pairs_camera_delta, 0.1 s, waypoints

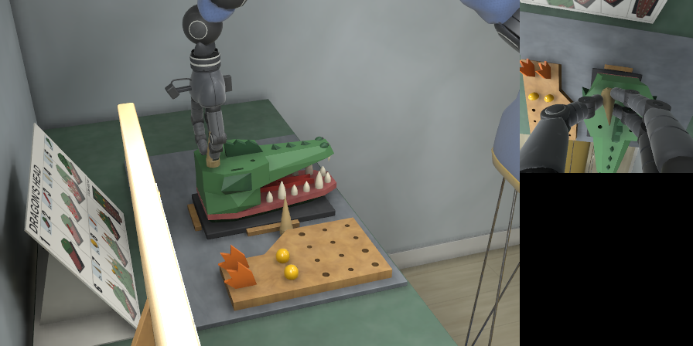R -101 -54 1335, 3 87 49, -34 -45 83, 10, tips 0 -16 176, 15 16 178, -15 16 178. Base. Camera 809, -3 -87 -49

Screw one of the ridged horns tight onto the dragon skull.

position x=-2 y=+0 z=-1 rotation rx=+1.2 ry=+33.4 rz=+18.7 grip=-10 thumb thumb_x=+0 thumb_y=+11 thumb_z=-4 index index_x=+0 index_y=-10 index_z=-4 middle middle_x=+0 middle_y=-10 middle_z=-4 | base forward=+0 left=+0 turn_left=+0.0
